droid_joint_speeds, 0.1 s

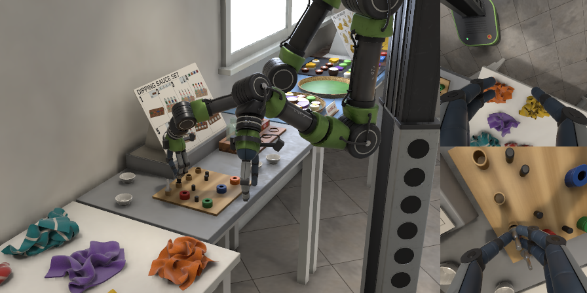R joints -8 22 54 -34 -59 -110, 609 -188 66, -6 7 -100, -66 74 9, 5, tips 0 -10 145, 12 12 146, -12 11 146. L joints 20 -4 129 -35 -100 -134, 388 399 312, 0 0 -100, 17 99 0, 59, tips 0 38 145, 12 -38 146, -12 -38 146. Torso joints 807. Base. Camera 448 1647 968, 0 -92 -40, -100 0 -1

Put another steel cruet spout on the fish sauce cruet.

[0.18, -0.27, 0.70, 0.09, -0.40, -0.17, 1.00, 0.000, 0.011, -0.004, 0.000, 0.000, 0.000, 0.000, 0.000, 0.000, 0.00, 0.00, 0.00, 0.00, 0.00, 0.00, 0.53, 0.000, 0.000, 0.000, 0.000, 0.000, 0.000, 0.000, 0.000, 0.000, 0.000, 0.000, 0.000, 0.00]
